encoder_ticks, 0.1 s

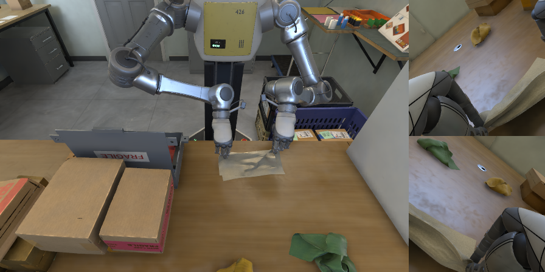R joints 73 36 -102 121 25 -80 115, 549 -14 58, 1 0 -100, 100 4 1, 0, tips 17 43 133, 18 59 134, 7 49 68, -11 46 61. L joints 19 34 -38 130 14 -91 48, 538 178 82, 1 0 -100, -99 12 -1, 0, tips 17 -43 133, 18 -59 134, 7 -49 68, -11 -47 60. Torso joints 698. Base. Camera 1099 -71 682, -72 -3 -69, -3 100 -1
2878,2458,890,3420,2338,1139,3351,0,17,43,133,18,59,134,7,49,68,-11,46,61,2263,2440,1621,3526,2203,1010,2594,0,17,-43,133,18,-59,134,7,-49,68,-11,-47,60,698,0,0,2048

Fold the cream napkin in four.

2906,2471,905,3439,2374,1134,3343,0,18,54,129,19,49,131,7,49,68,-11,46,61,2290,2441,1636,3532,2230,982,2593,0,17,-52,131,19,-51,131,7,-48,68,-11,-47,60,697,0,0,2048
